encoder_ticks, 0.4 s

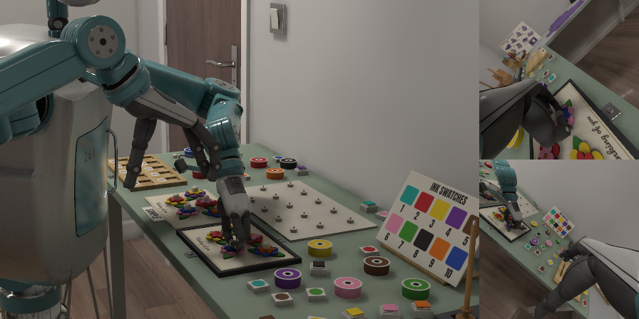R joints 110 98 -70 136 -76 75 -168, 361 -324 263, 0 0 -100, 86 50 0, 96, tips 15 -12 123, 21 106 124, 4 106 125. L joints 77 32 -90 119 48 -56 32, 415 4 21, 0 0 -100, -50 87 0, 4, tips 17 -32 107, 18 -58 108, 7 -43 72. Torso joints 243. Base. Camera 562 -1302 564, -10 96 -27, 99 10 0
3303,3158,1252,3597,1183,2898,134,96,15,-12,123,21,106,124,4,106,125,2928,2417,1025,3399,2597,1409,2415,4,17,-32,107,18,-58,108,7,-43,72,243,0,0,2048

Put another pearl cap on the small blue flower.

3303,3158,1252,3597,1183,2898,134,96,15,-12,123,21,106,124,4,106,125,2926,2417,1024,3398,2595,1411,2415,3,17,-32,106,18,-57,108,7,-43,72,243,0,0,2048
